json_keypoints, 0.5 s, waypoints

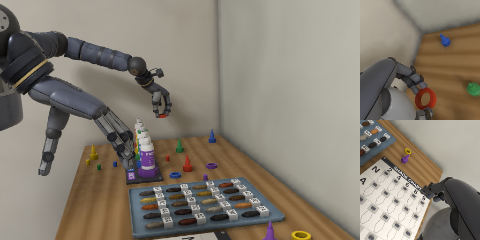R 406 -314 238, 0 0 -100, 96 30 0, 96, tips 15 -12 123, 21 106 124, 4 106 125, -13 107 122, -28 104 102. L 432 643 152, 0 0 -100, -63 -78 0, 29, tips 15 -23 125, 24 -68 126, 6 -67 125, -10 -41 57, -22 -41 52. Base. Camera 573 -849 395, -5 98 -18, 100 4 -5
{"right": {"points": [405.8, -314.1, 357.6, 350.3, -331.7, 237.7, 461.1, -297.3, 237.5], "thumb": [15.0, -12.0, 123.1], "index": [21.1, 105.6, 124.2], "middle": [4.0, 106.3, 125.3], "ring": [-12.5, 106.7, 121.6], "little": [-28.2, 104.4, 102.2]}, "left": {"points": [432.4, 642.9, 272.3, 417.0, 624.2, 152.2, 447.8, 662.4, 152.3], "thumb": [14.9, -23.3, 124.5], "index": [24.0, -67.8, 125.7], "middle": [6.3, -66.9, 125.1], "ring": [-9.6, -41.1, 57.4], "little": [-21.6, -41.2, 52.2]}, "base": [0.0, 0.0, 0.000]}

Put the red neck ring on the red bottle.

{"right": {"points": [405.8, -314.4, 357.5, 350.4, -331.9, 237.6, 461.2, -297.6, 237.5]}, "left": {"points": [338.8, 668.4, 278.9, 328.9, 653.6, 159.0, 348.1, 681.8, 158.8], "thumb": [15.9, -33.3, 122.5], "index": [23.0, -61.8, 123.7], "middle": [6.3, -62.9, 123.1], "ring": [-10.5, -42.6, 55.5], "little": [-21.5, -41.9, 50.8]}}
